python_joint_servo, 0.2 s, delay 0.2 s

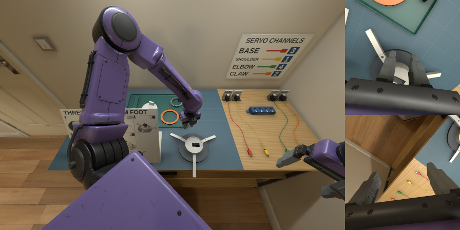R joints 148 42 53 119 100 94 -149, 398 -148 1116, 0 0 -100, 0 100 0, 94. L joints 138 29 16 118 -54 -44 -55, 445 251 894, 5 4 -100, 89 -46 2, 28. Torso joints 769. Base. Head 43 52. Camera 105 51 1478, 45 42 -79, 68 -73 0
right.servo_j([2.580, 0.729, 0.923, 2.078, 1.754, 1.642, -2.597])
right.gripper.move(0.094)
left.servo_j([2.405, 0.513, 0.280, 2.061, -0.949, -0.776, -0.959])
left.gripper.move(0.028)
torso.move(0.769)
base.move(0.000, 0.000, 0.000)
head.move(0.749, 0.906)

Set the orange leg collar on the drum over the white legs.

right.servo_j([2.580, 0.728, 0.923, 2.078, 1.753, 1.643, -2.598])
left.servo_j([2.303, 0.737, 0.226, 1.686, -0.721, -0.965, -1.128])
head.move(0.748, 0.907)
